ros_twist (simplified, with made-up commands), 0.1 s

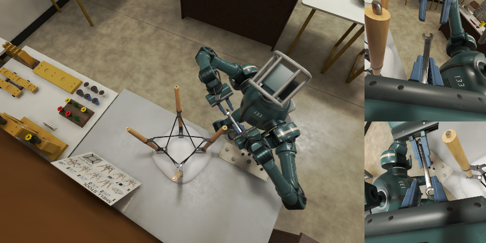R 317 37 1156, -30 57 -76, 95 10 -29, 28. L 296 105 1099, 0 -89 -46, -98 -9 17, 12. Base. Camera 625 372 2003, -10 -39 -91, -93 36 -6

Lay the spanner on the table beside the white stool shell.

right_twist: {linear: {x: -0.011, y: 0.016, z: -0.050}, angular: {x: -0.05, y: 0.07, z: 0.00}}
right_gripper: {position: 0.029}
left_twist: {linear: {x: 0.000, y: 0.000, z: 0.000}, angular: {x: 0.00, y: 0.00, z: 0.00}}
left_gripper: {position: 0.000}
cmd_vel: {linear: {x: 0.000, y: 0.000}, angular: {z: 0.00}}
